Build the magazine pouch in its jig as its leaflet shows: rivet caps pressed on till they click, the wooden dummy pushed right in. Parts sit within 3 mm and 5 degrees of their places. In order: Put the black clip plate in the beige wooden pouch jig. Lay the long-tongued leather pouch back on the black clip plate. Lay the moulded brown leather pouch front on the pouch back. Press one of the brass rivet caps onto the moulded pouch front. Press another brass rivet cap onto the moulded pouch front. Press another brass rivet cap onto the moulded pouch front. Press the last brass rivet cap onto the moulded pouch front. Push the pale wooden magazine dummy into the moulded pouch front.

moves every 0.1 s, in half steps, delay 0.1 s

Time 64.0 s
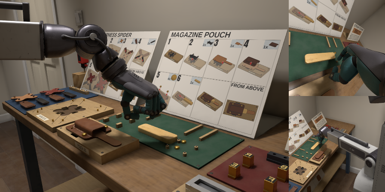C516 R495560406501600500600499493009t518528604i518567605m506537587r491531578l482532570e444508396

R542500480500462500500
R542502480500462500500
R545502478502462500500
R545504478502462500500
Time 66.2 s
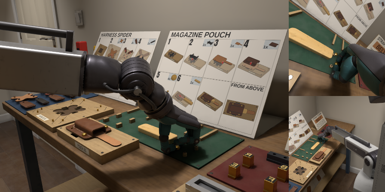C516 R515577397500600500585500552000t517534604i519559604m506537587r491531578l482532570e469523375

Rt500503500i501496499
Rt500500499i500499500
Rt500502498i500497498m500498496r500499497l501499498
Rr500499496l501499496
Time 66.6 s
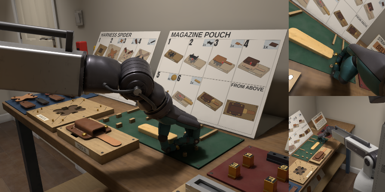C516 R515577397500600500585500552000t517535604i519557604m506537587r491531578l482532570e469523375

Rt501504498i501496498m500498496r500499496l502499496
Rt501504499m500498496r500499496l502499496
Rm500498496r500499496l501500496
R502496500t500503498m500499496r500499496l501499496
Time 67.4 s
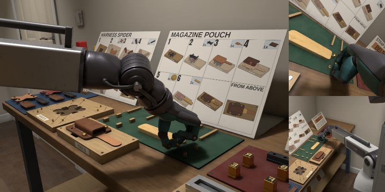C516 R515575397500600500585500552000t518537604i519557603m507533577r492529570l484531561e469521375

R497446503500502500500m500500497r500500497
R477446509500512500500
R455454515500524500500
R439472522500532500500
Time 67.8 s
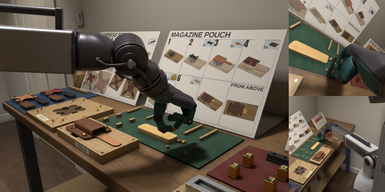C516 R512564398500600500588499547000t518537604i519557603m507532573r492528568l484531559e466513377

R434490525500534502500
R432498524500536502500
R432500524500536502500
R432502524500536500500
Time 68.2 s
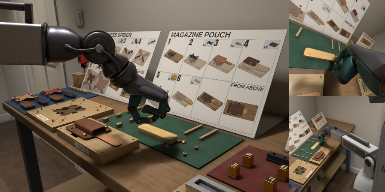C516 R497561403500600501597499522000t518537604i519557603m507532573r492528568l484531559e450509385

R434502525500536502500
R432502524500536502500
R432502524498536501500
R432502524498536501500
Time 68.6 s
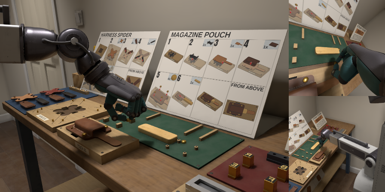C516 R483561408501600501600499496000t518537604i519557603m507532573r492528568l484531559e434509394

R434500525500536502500
R434500525500536502500
R434502525500536502500
R432502524500536502500
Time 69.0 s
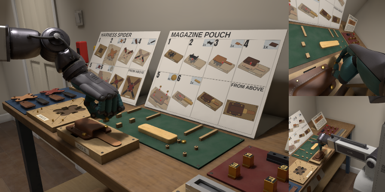C516 R469561413501600501595499470000t518537604i519557603m507532573r492528568l484531559e421509404

R434500525499534504500
R434500525499534504500
R434504525500536502500
R434510523500536502500
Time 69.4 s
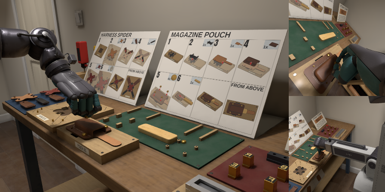C516 R454561418501600501584499446000t518537604i519557603m507532573r492528568l484531559e410508414

R439516522499532504500
R461528515499520504500
R484538506499510504500
R498528501i500497499r500501498
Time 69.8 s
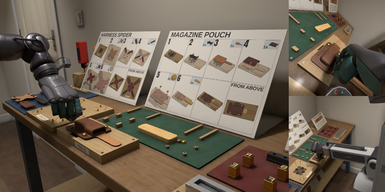C516 R444565422502600500573499431000t518537604i519557603m507532573r492528568l484531559e402511421

hold
R502502500
hold
Ri501496498r499500497
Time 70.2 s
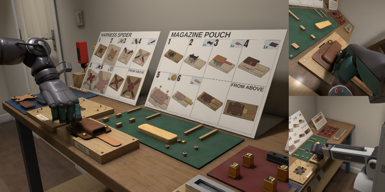C516 R443568422501600500572500431000t518537604i519557604m507532573r492529567l484531559e403514422

R502504499
R500506498502500499500
R500506498
R502506500
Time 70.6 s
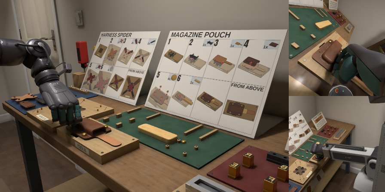C516 R443568422501600501572500431000t518537604i519557604m507532573r492529567l483531559e403514422

R502506500
R502506500
hold
hold
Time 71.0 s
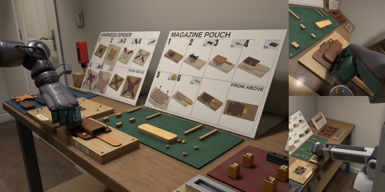C516 R443569422501600501572500431000t518537604i519557604m507532573r492529567l483531559e402515422

R502508500
R502514500
R502518499
R502520499
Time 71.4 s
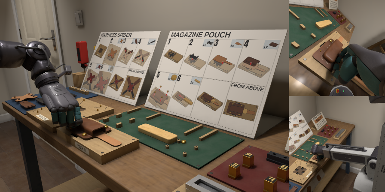C516 R443570422502600501572500431000t518537604i520557603m507532573r492529567l483531559e402516422

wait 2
R502514500t500501499i500497500r500500498
R502510500t500501500i500499500r500500499l500500501
R502506500t500499500i500501500r499500500l499500500
R502504499r499500500l501500500
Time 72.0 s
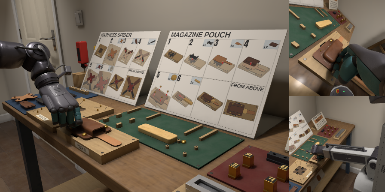C516 R443570422502600501572500431000t518536603i519557602m507532573r492529567l483531559e402516422

Rt500498500r500500499l501500500
Rt500498500i500502501r501500500l501500500
Rt500496501i499504502
Rt500492502i499509503m500501503r500500503l500500503
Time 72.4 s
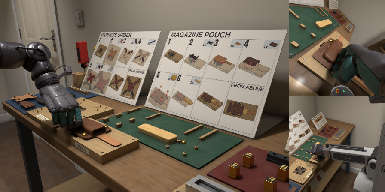C516 R443570422501600501572500431000t518534603i520558601m507532573r492529567l483531558e402516422

Rt499493501i498510503m500502508r499502505l499501505
Rt499493501m500502509r499501506l500500507
Ri498505502m500503508r499502505l500501508
Rt499497500i498504502m500501503l500501506
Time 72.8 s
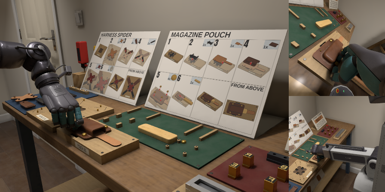C516 R443570422501600501572500431009t517527604i518566604m507534581r491530573l483531564e402516422

Ri499504503m500501503r500501503l500501505
R502502500t500500499i499502502m499501504r500500503l500501504
R502492500t501504499i500499500m500500502r500499500l500500502
R502482500t501505499i501497500m500499496r500499496l501500497
R502464499m500498496r500499496
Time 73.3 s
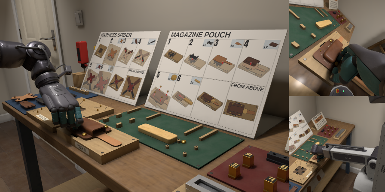C516 R443570422501600501572500431011t517526603i518567605m506536586r491531578l482532569e402515422

R502454499t500500501i500501501m500501502r500501501l500501502
R500468500m500501503r500501503
R502488500m500501503
R502500500m500501502
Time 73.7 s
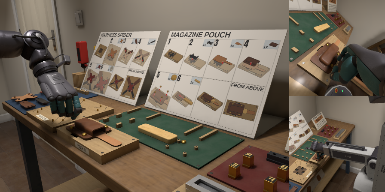C516 R443562422501600501572500431007t517529604i518566605m507535585r491531577l482532569e402509421

hold
hold
R499500498 B502500500
R494500492 B505500500
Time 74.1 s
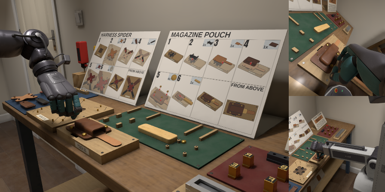C516 R443562422501600501572500431009t517528604i518567605m507536587r491532578l482532570e402509422

R488502489 B509500500
R485502488 B511500500
R483500487 B512500500
R483500485 B511500500
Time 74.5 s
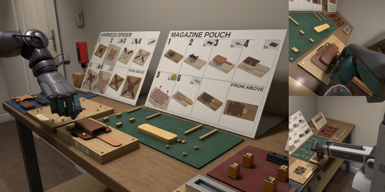C516 R443562422501600501572500431009t517528604i518567605m507536587r491532578l482532570e402509421

R486500488 B509500500
R492500492 B507500500
hold
hold
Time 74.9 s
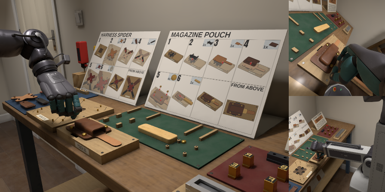C516 R443562422501600501572500431009t517528604i518567605m507536587r491532578l482532570e402509421

hold
R516490496500504500500
R535480492500510500500
R561484488500516500500
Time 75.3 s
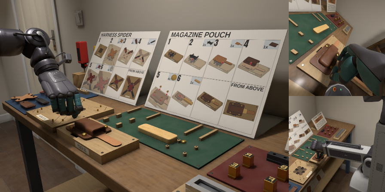C516 R445560421501600501571500429009t517528604i518567605m507536587r491532578l482532570e403508421

R580494485500522500500
R596502479500526502500
R605502477500528502500
R607502477498530500500
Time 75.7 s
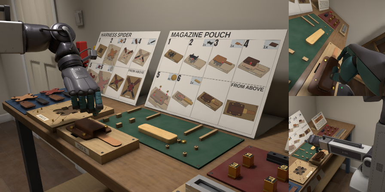C516 R462559417500600501558501419009t517528604i518567605m507536587r491532578l482532570e420507423

R606502479498530500500
R604502479498528500500
R607500477500528500500
R607500477500530498500
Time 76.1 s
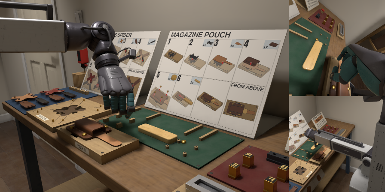C516 R485559412500600500539500408009t517528604i518567605m507536587r491532578l482532570e446508424

R607502477499530498500
R605504477498528500500
R600510478500528500500
R579530481500522500500
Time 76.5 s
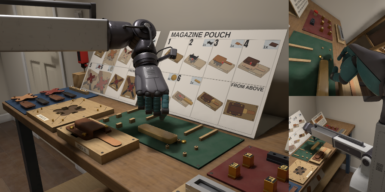C516 R504559408500600500521500402009t517528604i518567605m507536587r491532578l482532570e473508424

R555550487498514500500
R528556495499508498500
R508548500
R498528500
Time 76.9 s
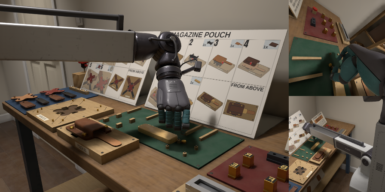C516 R517569405500600500508500400009t517528604i518567605m507536587r491532578l482532570e489516423

R500508500
R500500500
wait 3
R508510502t500504500i500496500
R514520503t500505500i500495499
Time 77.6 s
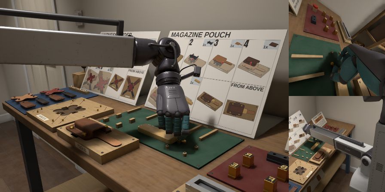C516 R517572405500600500508500400009t517528604i518567605m507536587r491532578l482532570e488519423

R512522503i500495499
R504518501i501495499
R500510500t500502500i501495499
R500504500i501495499
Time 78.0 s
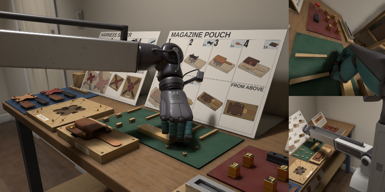C516 R519576406500600500508500400001t517533604i518562605m507536587r491532578l482532570e490523423

Rt500503500i500495499
Rt500501500i500499500
Rt500501499i500498499m500500499r500499498l501500500
Rt501503498i501497498m500498496r500499496l501499496
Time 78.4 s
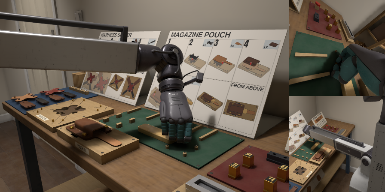C516 R519576406500600500508500400000t517534604i519558604m507536586r491532578l482532570e490523423

hold
Rt500504498i501496498m500498496r500499496l501499496
Rm500498496r500499496l501500496
Rm500498496r500499496l501500496
R500496500m500499496r500499496l501500496
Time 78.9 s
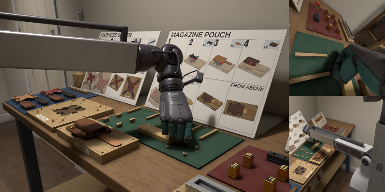C516 R519576406500600500508500400000t518536604i520557603m507534582r492530574l483531565e490523423

R500488500m500499496r500499496l501500497
R500480500m500499496r500499496l501500497
R500472500m500499496r500499496
R500456500
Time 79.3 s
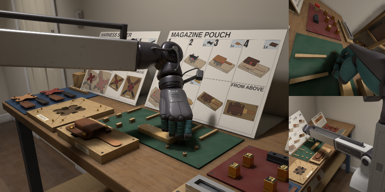C516 R519574406500600500508500400000t517537604i520557603m507532577r492529569l483531560e490521423

R495442503500498500500
R465446516500490500500m500501498r500500497
R431460530500484502500
R408476539500478500500
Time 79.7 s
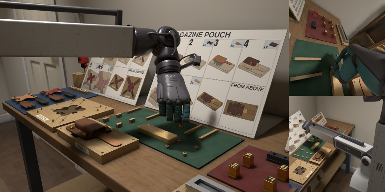C516 R516564407500600500511500401000t517537604i519557604m507532574r492528567l484531559e486512424

R399492542500476500500
R394500543500476502500
R396500544501476502500
R396500546501476502500
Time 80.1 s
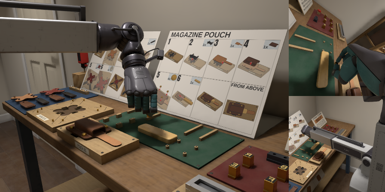C516 R498561415501600500526499403000t517537604i519557604m507533573r492529567l483531558e462509429

R396500546500476500500
R396500544500476500500
R399500542501476502500
R407506541501478502500
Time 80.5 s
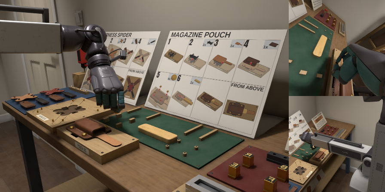C516 R472561426501600500545499411000t517537604i519557604m507533573r492529567l483531558e437509434

R421516536500480502500
R451530523500488502500
R479538509501494502500
R498526501
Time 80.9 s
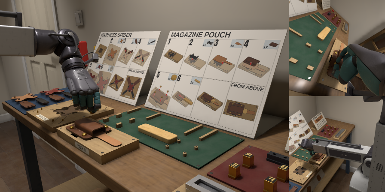C516 R456564433501600499557499418000t517537604i519557604m507533573r492528567l483531558e419511437

hold
R502500500
hold
R502502500
R504506501500500498500
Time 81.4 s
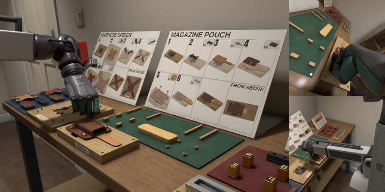C516 R455567433500600500557500418000t517537604i519557604m507533573r492528567l483531558e419514437

R504508499
R504508499499500498500
R502506499
R502506500
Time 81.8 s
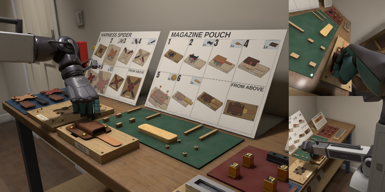C516 R456568433501600500557499418000t517537604i519557604m507533573r492528567l483531558e419515437

R500506500
hold
hold
hold
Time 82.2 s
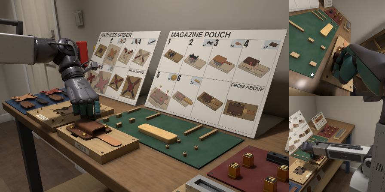C516 R456569433502600500557499418000t517537604i520557603m507533573r492528567l483531558e418516437

hold
hold
R502502499
hold
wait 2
